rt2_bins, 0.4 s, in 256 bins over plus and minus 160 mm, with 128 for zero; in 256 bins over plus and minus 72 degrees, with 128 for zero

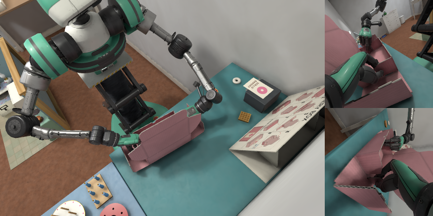R 505 -128 790, 59 -1 -81, 8 100 4, 1, tips 11 36 124, 23 51 126, 6 54 123, -10 43 56, -22 42 51. L 497 101 777, -23 -30 -93, 15 93 -34, 0, tips 19 -42 122, 25 -52 126, 6 -53 126, -10 -42 56, -22 -42 50. Camera 921 -145 1633, -53 23 -82, 60 78 -17

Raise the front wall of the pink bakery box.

0 103 110 184 147 143 102 140 130 112 129 128 144 127 128 147 130 128 127 132 128 126 131 128 128 128 128 128 128 255 128 128 128 128 128 128 128 128 128 128 128 128 128 128 128
